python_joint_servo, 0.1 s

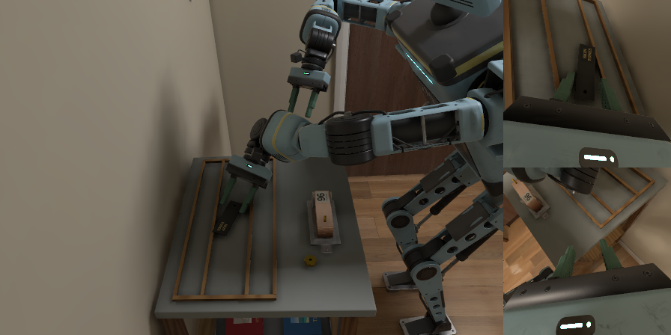R joints 123 54 -93 132 -109 51 31, 460 -97 128, 37 54 -75, 82 -58 -2, 46. L joints 118 5 -115 68 -132 93 139, 672 155 21, 51 64 -57, 85 -48 22, 46. Torso joints 358. Base. Camera 607 932 754, 1 -78 -62, -99 6 -9
right.servo_j([2.138, 0.945, -1.627, 2.312, -1.907, 0.884, 0.543])
right.gripper.move(0.046)
left.servo_j([2.062, 0.088, -2.014, 1.182, -2.295, 1.626, 2.419])
left.gripper.move(0.046)
torso.move(0.358)
base.move(0.000, 0.000, 0.000)

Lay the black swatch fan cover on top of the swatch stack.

right.servo_j([2.139, 0.945, -1.627, 2.312, -1.906, 0.884, 0.543])
left.servo_j([2.067, 0.095, -2.010, 1.194, -2.292, 1.626, 2.423])
